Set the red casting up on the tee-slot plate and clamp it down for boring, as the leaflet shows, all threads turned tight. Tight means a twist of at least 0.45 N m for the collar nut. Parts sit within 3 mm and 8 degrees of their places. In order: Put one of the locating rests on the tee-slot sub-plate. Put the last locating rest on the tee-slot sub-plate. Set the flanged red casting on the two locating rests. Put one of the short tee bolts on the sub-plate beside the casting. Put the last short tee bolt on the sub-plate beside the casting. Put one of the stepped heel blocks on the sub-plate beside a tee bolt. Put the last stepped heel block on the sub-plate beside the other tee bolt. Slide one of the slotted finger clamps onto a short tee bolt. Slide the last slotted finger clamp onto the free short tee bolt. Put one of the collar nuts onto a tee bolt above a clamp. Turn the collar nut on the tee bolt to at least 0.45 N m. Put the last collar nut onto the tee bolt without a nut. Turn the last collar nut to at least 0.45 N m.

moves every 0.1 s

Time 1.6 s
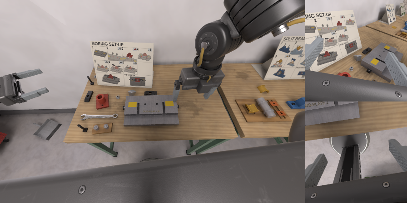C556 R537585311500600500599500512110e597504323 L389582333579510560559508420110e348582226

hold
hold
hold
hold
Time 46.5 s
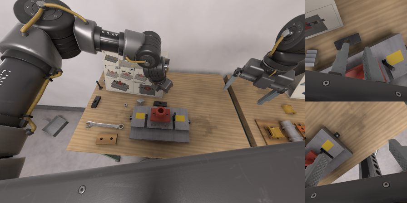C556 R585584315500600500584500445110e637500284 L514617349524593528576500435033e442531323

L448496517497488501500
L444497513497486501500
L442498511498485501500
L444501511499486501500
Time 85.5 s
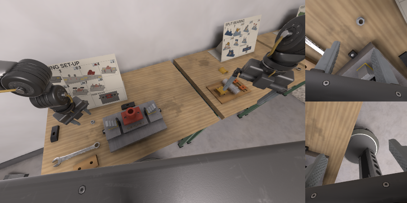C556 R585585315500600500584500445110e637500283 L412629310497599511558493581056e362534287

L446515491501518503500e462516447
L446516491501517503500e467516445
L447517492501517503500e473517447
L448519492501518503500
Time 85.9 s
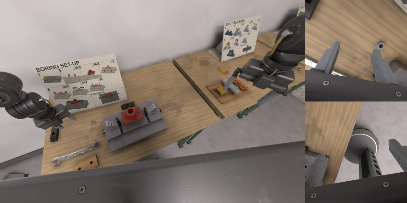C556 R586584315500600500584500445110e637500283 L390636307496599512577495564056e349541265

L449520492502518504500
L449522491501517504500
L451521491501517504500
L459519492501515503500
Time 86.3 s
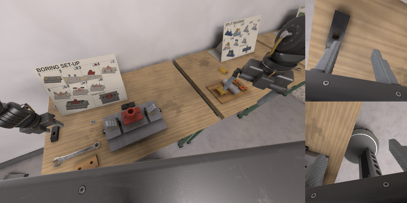C556 R586585315500600500584500445110e637500284 L369645303495599515590498543056e343548247

L469516494501511502500
L484509497501506501500
L494503499
hold
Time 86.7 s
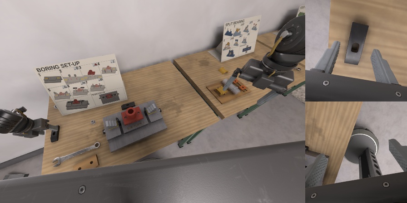C556 R586585315500600500584500445110e637500284 L360649301495599516594499533056e342550241

hold
hold
hold
L500511501500500501500
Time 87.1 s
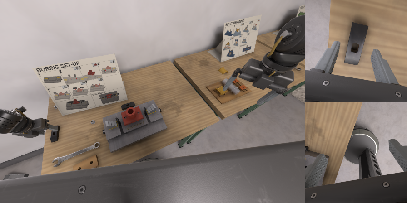C556 R586585315500600500584500445110e637500284 L360649301495598517594500534056e342550241

L500522501e502510508
L500526501
L500522501
L500512501
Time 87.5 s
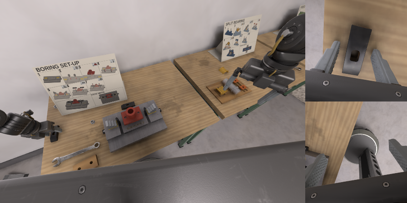C556 R586584315500600500584500445110e637500283 L360658302494598516594500534056e343553245

hold
hold
L500499500500500500460
L500500500500500500460
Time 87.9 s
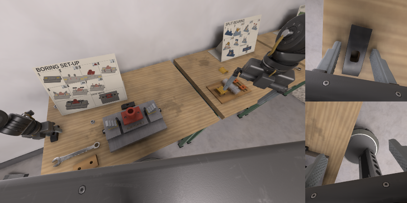C556 R585584315500600500584500445110e637500283 L360659302494598516594500534045e343554246

L500500500500500500460
L500500500500500500462
hold
hold
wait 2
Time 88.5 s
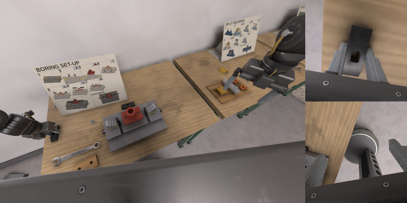C556 R585584315500600500584500445110e637500283 L360659302494598516594500534032e343554245

L505490501500497500500
L511480501500493499500
L521475503499488499500
L529475503498484499500
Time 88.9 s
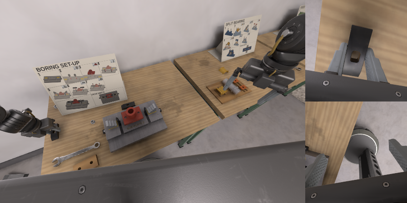C556 R586584315500600500584500445110e637500284 L366652303493599515589500545032e343552246

L534476505498481499500
L535479505498481498500
L536481504499481499500
L536482504499481499500
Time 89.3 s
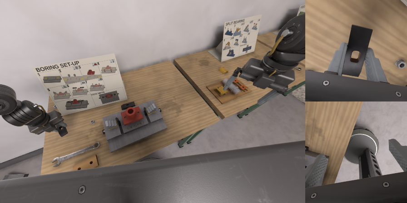C556 R586584315500600500584500445110e637499283 L380643304491599511574499567032e346549257

L537483504499481499500
L538484504498481499500e518487542
L539485505499481500500e523484546
L538486506499480500500e528479547
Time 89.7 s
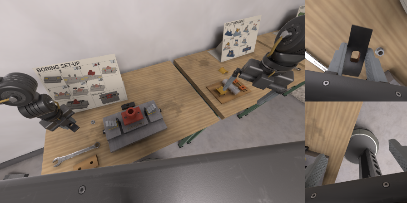C556 R586585315500600500584500445110e637500284 L396638306489599507553500585032e353545275

L538487504499480500500e531480545
L538486504499481500500e533477542
L539488504499481500500e537477541
L538489504499481500500e539480537
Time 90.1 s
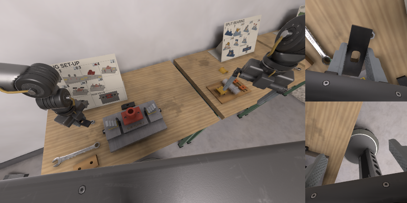C556 R586585315500600500584500445110e637500284 L411633308488599503528501596032e367536293

L539489505500481500500e538486533
L539490505500481501500e538490531
L539492505500481501500e541491529
L539493504499481501500e544486526
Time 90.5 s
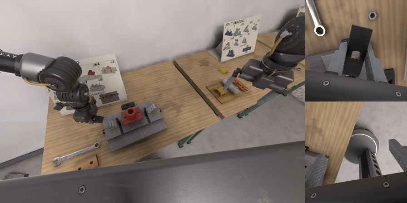C556 R586585315500600500584500445110e637500284 L427630310486599499501501600032e383531306

L540494504500480501500e546483523
L539495505500481501500e544487519
L539498505500481502500e543495518
L538499505500482502500e540501516
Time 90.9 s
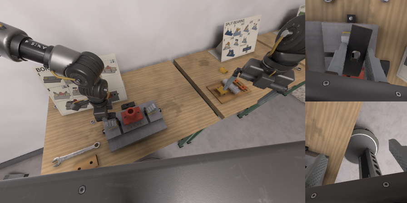C556 R585584315500600500584500445110e637500283 L443628312484599494473501596032e401526315

L532502503500485501500e533503512
L524503502500488501500e523505509
L513502501e513504505
Le504501501
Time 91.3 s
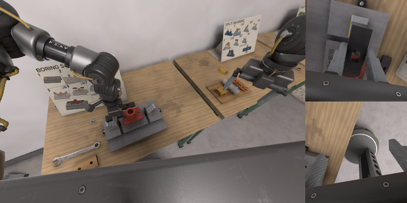C556 R585585315500600500584500445110e637500283 L452629313484598492460501592032e412528319

L500499500
hold
hold
L500504499501499500500
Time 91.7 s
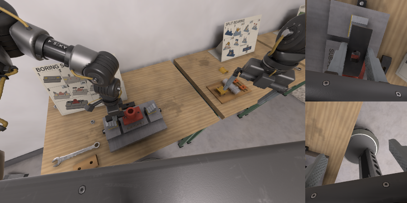C556 R586584315500600500584500445110e637500283 L452629313484598493460500592032e412528319

L499509499
L499511498
L499511499
L500511500
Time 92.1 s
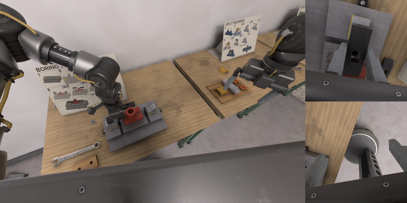C556 R586584315500600500584500445110e637500283 L452634313484598493460500591032e412532320

L500511500
L500511500
L500510499
L500506499
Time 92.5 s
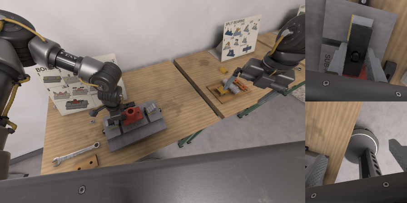C556 R585584315500600500584500445110e637500283 L452639313484598493460500591032e413536321

hold
L500499500
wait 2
L500500500500499499511
hold
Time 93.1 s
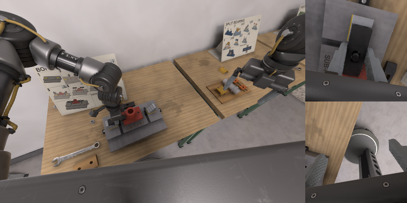C556 R585584315500600500584500445110e637500283 L452639313484598493459500591032e412537321

L500500500500500500500
hold
hold
hold
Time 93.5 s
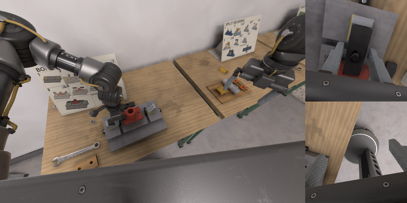C556 R585584315500600500584500445110e637500283 L452639313484598493459500591043e412537321

hold
hold
L500487500
L501474502500500499500e497476495
L503469512502501495500
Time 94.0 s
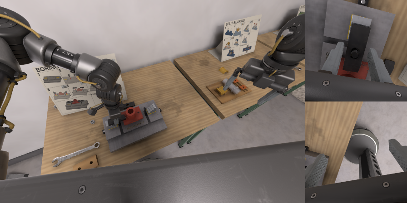C556 R586584315500600500584500445110e637500283 L452634313485599493459500591043e412532320

L505475524503502491500
L508490537504502488500
L509506545505502486500
L509520547506503486500
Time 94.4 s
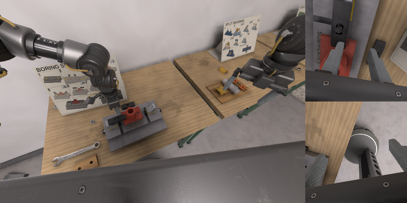C556 R585584315500600500584500445110e637500284 L455629327500600499462501592043e403530317

L509528543506503486500e482529498
L510533539506503486500e484533498
L509534534506503486500e485535497
L506532526506502488500
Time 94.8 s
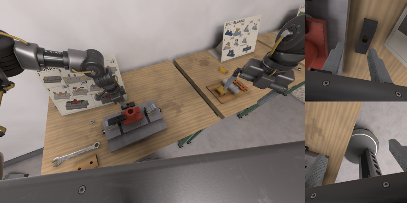C556 R585584315500600500584500445110e637500283 L459641343520598505466501594043e396543316

L503525518505501491500
L502515509503501495500
hold
L501501500
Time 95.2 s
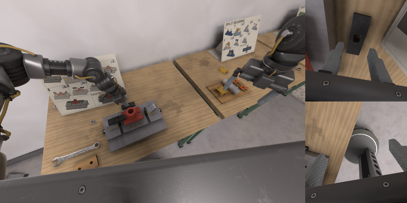C556 R586584315500600500584500445110e637500283 L460648348528596509468500595043e394550315

hold
hold
L502512500
L504522501500501500500
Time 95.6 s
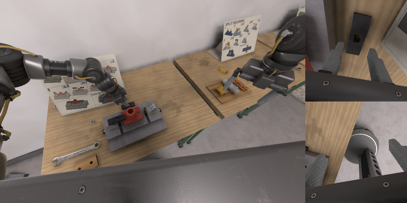C556 R585584315500600500584500445110e637500283 L460650348528596510468500595043e394552315

L504526501
L503521501
L502513500
hold
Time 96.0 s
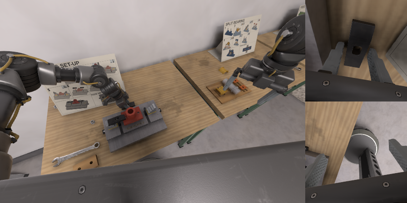C556 R585584315500600500584500445110e637500283 L461658349528596509469500595043e397558316

hold
L500500499500500500460
L500500500500500500460
L500500500500500500460
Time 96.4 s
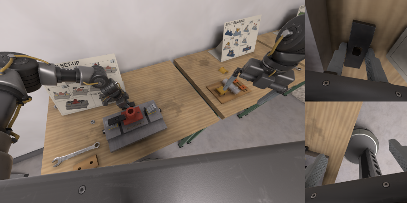C556 R585584315500600500584500445110e637500283 L461658349528596509469500595032e397558316

hold
hold
hold
L504489502
L509477504500499500500e506482504
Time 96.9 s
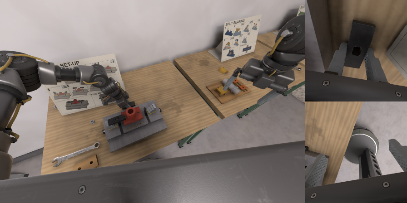C556 R586584315500600500584500445110e637500283 L462656349528596509469500595032e397558316

L520466506500498499500e512476507
L529460504500498500500
L534459500500497500500
L536459495500497500500
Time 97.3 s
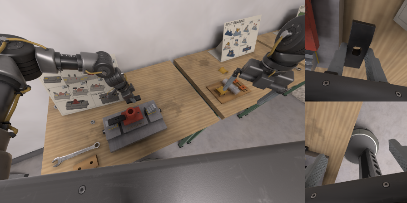C556 R585585315500600500584500445110e637500283 L474641350527596510465500594032e403548319

L536463487500497500500
L535467480500497500500e522476505
L533474470500497500500
L528482463500498500500
